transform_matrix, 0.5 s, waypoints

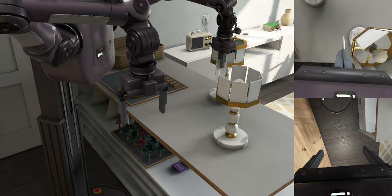R 384 -278 1161, 0 0 -100, 69 72 0, 110. L 544 359 1076, 1 0 -100, 75 -66 0, 2. Base. Camera 612 -943 1594, -27 83 -48, 95 31 -1
right matrix: -0.720 0.694 -0.003 0.384 0.694 0.720 0.001 -0.278 0.003 -0.002 -1.000 1.161; gripper: 0.110
left matrix: 0.661 0.750 0.007 0.544 0.750 -0.661 0.001 0.359 0.005 0.004 -1.000 1.076; gripper: 0.002
base: 0.000 0.000 0.000

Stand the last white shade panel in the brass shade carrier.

right matrix: -0.720 0.694 -0.003 0.383 0.694 0.720 0.001 -0.279 0.003 -0.002 -1.000 1.160
left matrix: 0.661 0.750 -0.001 0.567 0.750 -0.661 -0.002 0.315 -0.002 0.000 -1.000 1.082; gripper: 0.000
